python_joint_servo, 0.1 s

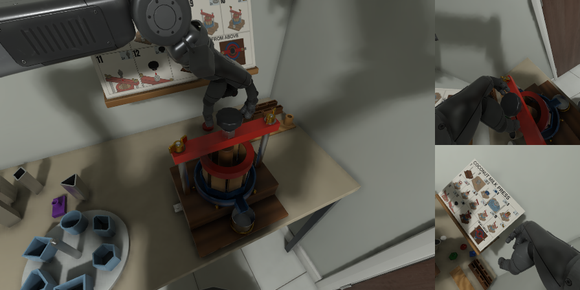R joints 117 47 -65 58 100 -83 -18, 590 -331 503, 21 15 -97, 79 56 26, 22, tips 14 21 124, 15 73 126, 6 43 74, -10 40 66, -21 39 59. L joints 113 13 -90 91 108 -57 0, 428 -118 302, 1 1 -100, -20 98 0, 67, tips 15 -6 125, 24 -88 125, 6 -88 126, -10 -40 64, -22 -40 57. Torso joints 249. Base. Head -13 43. Camera 113 -20 576, 65 -16 -74, -22 -98 2
right.servo_j([2.039, 0.823, -1.142, 1.017, 1.740, -1.457, -0.308])
right.gripper.move(0.022)
right.move_thumb(0.014, 0.021, 0.124)
right.move_index(0.015, 0.073, 0.126)
right.move_middle(0.006, 0.043, 0.074)
right.move_ring(-0.010, 0.040, 0.066)
right.move_little(-0.021, 0.039, 0.059)
left.servo_j([1.978, 0.234, -1.567, 1.591, 1.882, -1.000, 0.004])
left.gripper.move(0.067)
left.move_thumb(0.015, -0.006, 0.125)
left.move_index(0.024, -0.088, 0.125)
left.move_middle(0.006, -0.088, 0.126)
left.move_ring(-0.010, -0.040, 0.064)
left.move_little(-0.022, -0.040, 0.057)
torso.move(0.249)
base.move(0.000, 0.000, 0.000)
head.move(-0.220, 0.758)

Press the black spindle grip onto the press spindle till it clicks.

left.gripper.move(0.066)
left.move_index(0.024, -0.087, 0.126)
left.move_ring(-0.010, -0.040, 0.065)
left.move_little(-0.022, -0.039, 0.059)
